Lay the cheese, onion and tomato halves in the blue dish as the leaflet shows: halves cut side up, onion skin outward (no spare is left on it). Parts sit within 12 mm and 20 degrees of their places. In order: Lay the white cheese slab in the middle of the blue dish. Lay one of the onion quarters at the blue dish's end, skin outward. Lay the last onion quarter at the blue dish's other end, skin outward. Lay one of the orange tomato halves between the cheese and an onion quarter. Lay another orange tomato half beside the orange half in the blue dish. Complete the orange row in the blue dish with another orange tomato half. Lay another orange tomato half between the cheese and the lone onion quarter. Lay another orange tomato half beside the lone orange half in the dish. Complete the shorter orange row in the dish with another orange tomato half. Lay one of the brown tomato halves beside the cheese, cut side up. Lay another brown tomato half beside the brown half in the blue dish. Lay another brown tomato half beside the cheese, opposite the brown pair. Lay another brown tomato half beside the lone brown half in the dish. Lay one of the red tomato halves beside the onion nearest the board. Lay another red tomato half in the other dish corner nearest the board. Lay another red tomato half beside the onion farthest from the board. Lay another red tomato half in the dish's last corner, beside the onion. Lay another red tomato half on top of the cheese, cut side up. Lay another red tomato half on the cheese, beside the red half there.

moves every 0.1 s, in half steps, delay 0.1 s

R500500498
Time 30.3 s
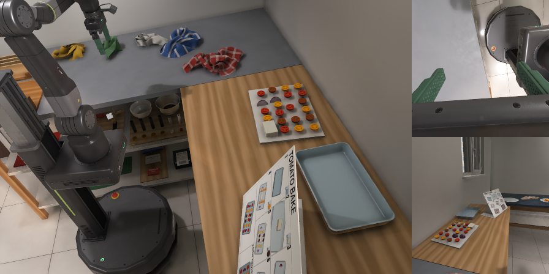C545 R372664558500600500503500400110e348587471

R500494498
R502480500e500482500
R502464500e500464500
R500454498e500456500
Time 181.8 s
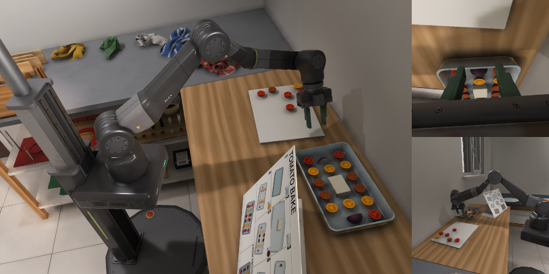C545 R574713464508591458598500518045e487623471

R466506601498522500500
R466506601498520500500
R466508597500518500500
R467510591500516500500
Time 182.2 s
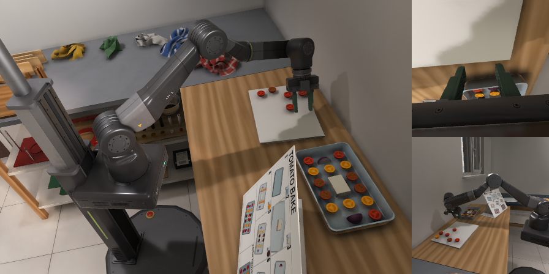C545 R567715486502590456600500503045e484629484

R472520580
R478528564500504502500
R486532541
R492534521
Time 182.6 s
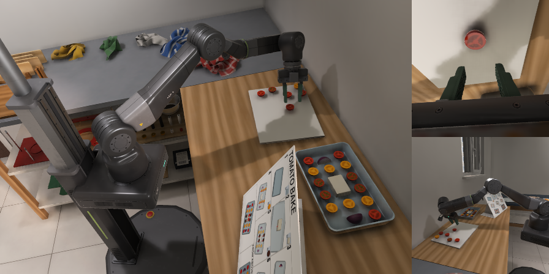C545 R561719504498590456600500495045e483637494

R495520510
R496504502
hold
hold
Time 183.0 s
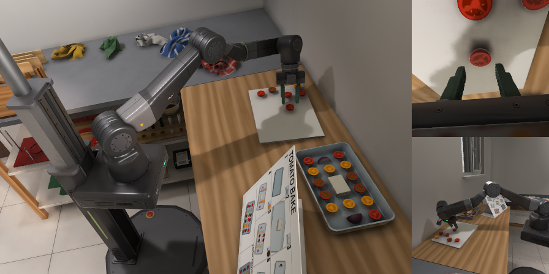C545 R560724508497590456600500495045e483640496

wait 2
R498498496
hold
R498498496
hold
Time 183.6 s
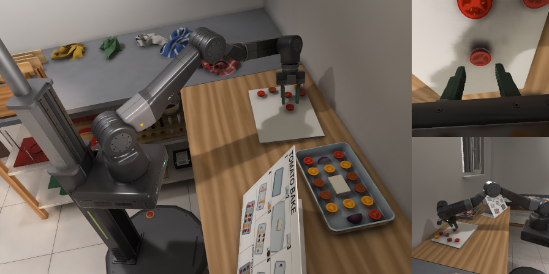C545 R560724507497590456600500495045e483640496

hold
hold
R498512500
R498524502
R498528502
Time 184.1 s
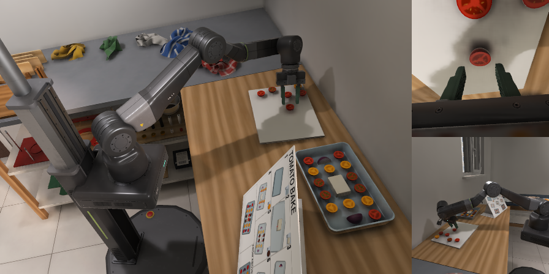C545 R560725507497590456600500495045e483641496

R498522500
R498510498
hold
hold
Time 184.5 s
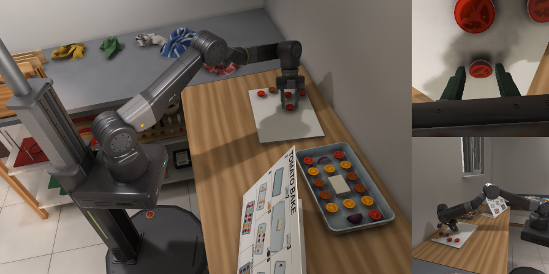C545 R560730508497590456600500495045e484644497

R496498498500500498485
hold
hold
hold
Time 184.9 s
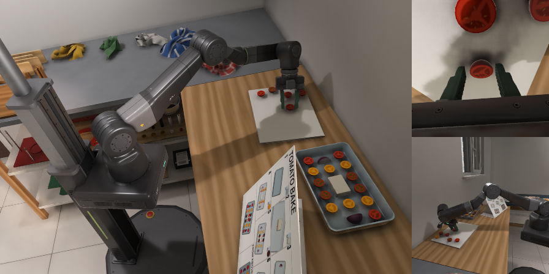C545 R560730508498590456600500495039e484643497

hold
hold
R498488498
R498468498
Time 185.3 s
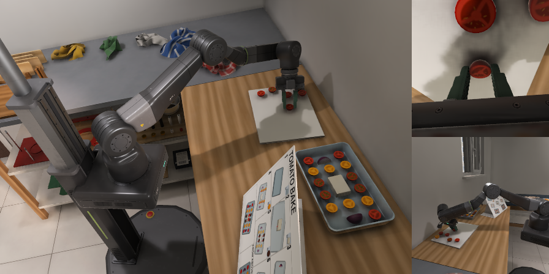C545 R560730508498590456600500495031e484643497

R498454498
R498452498
R498464500
hold
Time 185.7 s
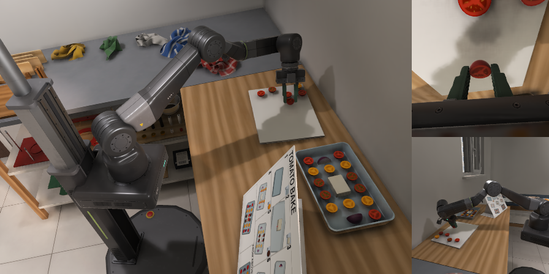C545 R560721508498590456600499495031e482639496

R498496498
hold
hold
R499490470
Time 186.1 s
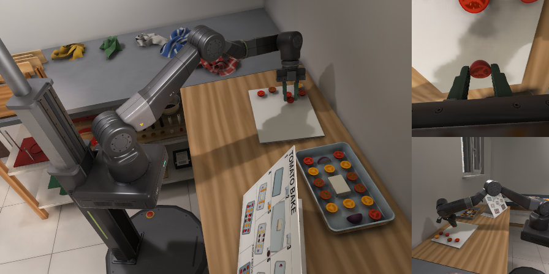C545 R560720508498590456600500495031e482638496

R504482440
R506476414500504500500
R506478402500506500500
R506480394500508500500
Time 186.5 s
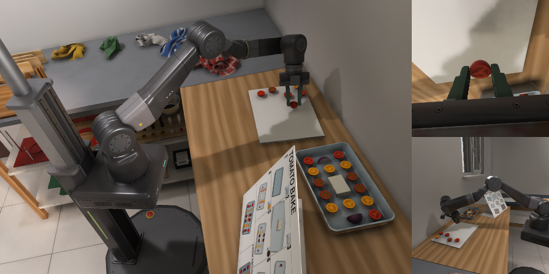C545 R562717494497590456600500493031e483632490

R509484392500510500500
R509490390500510500500
R507492390500508500500
R507490390500508500500
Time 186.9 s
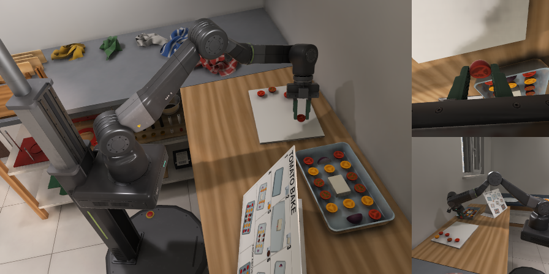C545 R564714470494590456599500486031e485624477

R509490392500510500500
R509494392500510500500
R509494390500510500500
R507496390500508500500
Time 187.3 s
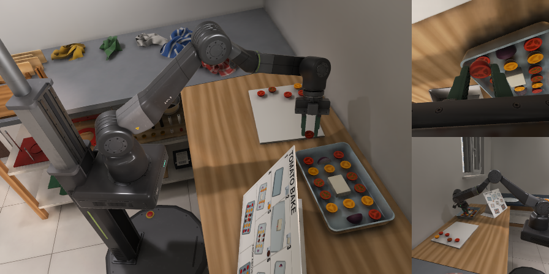C545 R566713446491590457598500479031e488621465

R509498390498508500500
R509500390498510500500
R509500390500510500500
R507500392500508498500
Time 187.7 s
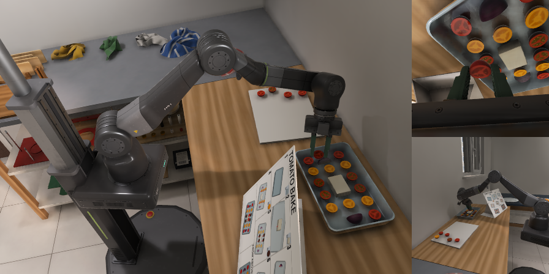C545 R568713422487590458596500472031e491622452

R507502392500508498500
R509504392500510500500
R509506390500510500500
R509512392498508500500
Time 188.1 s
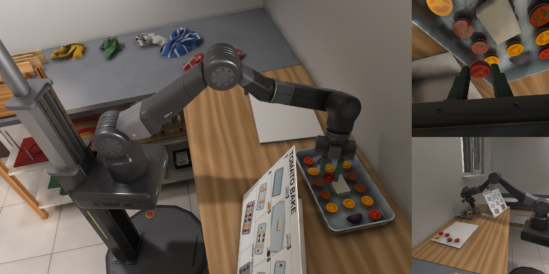C545 R570714401485590459594500466031e495626439

R508518398498506500500
R507534412500504500500
R505544428
R502552456
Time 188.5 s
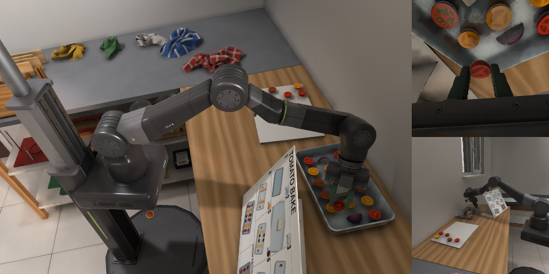C545 R572720377483590460592501461031e499635427

R500552482
R498542496
R498530500498502498509
R498516502
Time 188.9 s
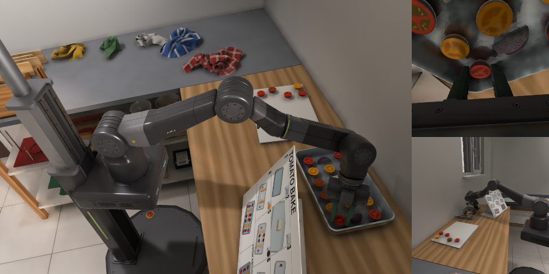C545 R573731373483590460592500461031e502643423

R498504502500500500500
hold
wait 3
R498498502
R498498504
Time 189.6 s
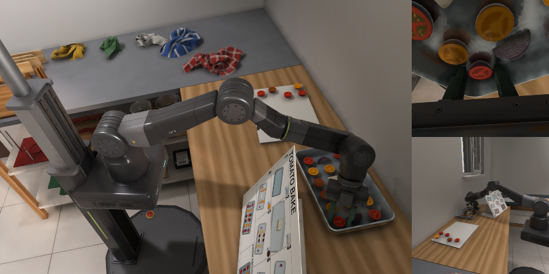C545 R573732373483590460592500461040e502644423

hold
hold
hold
R498472502
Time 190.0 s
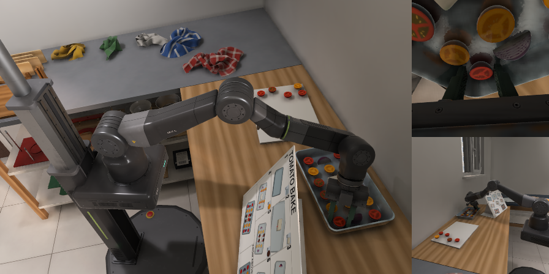C545 R573732373483590460592500461040e502644423

R497442508500500500504
R495428530
R492434558502500500500
R492450584504500498500
